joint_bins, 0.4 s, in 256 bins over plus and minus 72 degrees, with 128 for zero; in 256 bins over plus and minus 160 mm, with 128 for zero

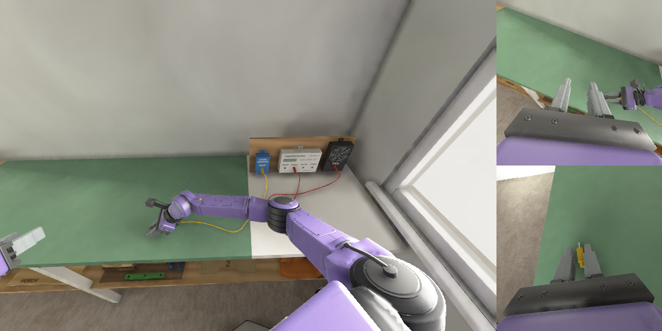R joints 60 11 104 66 69 47 -40, 593 127 28, 24 71 -66, 95 -32 0, 21. L joints 107 95 81 133 48 54 25, 527 317 281, 84 -17 -52, -20 -98 0, 34. Torso joints 734. Base. Head -29 41. Camera 124 -40 658, 66 -36 -66, -48 -88 0

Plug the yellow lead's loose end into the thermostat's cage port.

128 128 128 127 128 128 127 56 128 128 128 128 128 128 128 91 128 128 128 128 128 128
